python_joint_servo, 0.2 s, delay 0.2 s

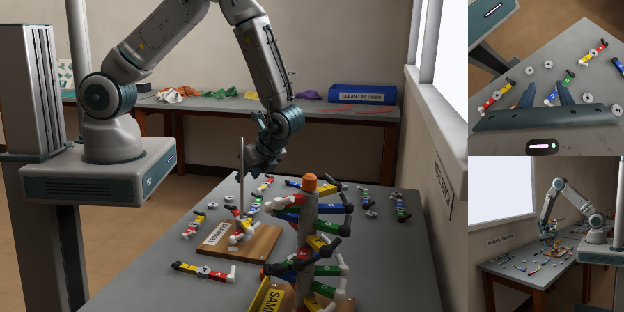R joints 5 41 -2 117 32 58 15, 403 56 890, -43 48 -77, 74 67 0, 43. Torso joints 563. Base. Camera 489 -999 1253, -11 95 -28, 99 11 -1
arm.servo_j([0.088, 0.724, -0.035, 2.047, 0.554, 1.013, 0.266])
arm.gripper.move(0.043)
torso.move(0.563)
base.move(0.000, 0.000, 0.000)

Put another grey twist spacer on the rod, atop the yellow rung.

arm.servo_j([0.057, 0.747, 0.093, 2.255, 0.804, 0.743, 0.223])
